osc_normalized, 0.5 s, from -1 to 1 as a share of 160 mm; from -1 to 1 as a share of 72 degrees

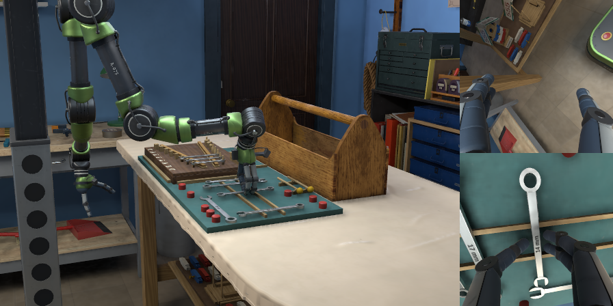R 531 -327 989, 0 -11 -99, 0 -99 11, 22, tips 0 -20 146, 12 19 147, -12 19 146. L 161 451 745, 54 2 -84, -74 -47 -49, 126, tips 0 75 145, 12 -74 147, -12 -74 147. Base. Camera -150 -1919 1528, 35 91 -23, 93 -36 0

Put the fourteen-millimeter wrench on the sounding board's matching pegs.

[0.000, 0.000, 0.000, 0.000, 0.000, 0.000, 0.82, 0.000, 0.040, 0.000, 0.000, -0.032, 0.000, 0.000, -0.026, 0.000, 0.000, 0.000, 0.000, 0.000, 0.000, 0.000, -1.00, 0.000, 0.000, 0.000, 0.000, 0.000, 0.000, 0.000, 0.000, 0.000, 0.000, 0.000, 0.000]
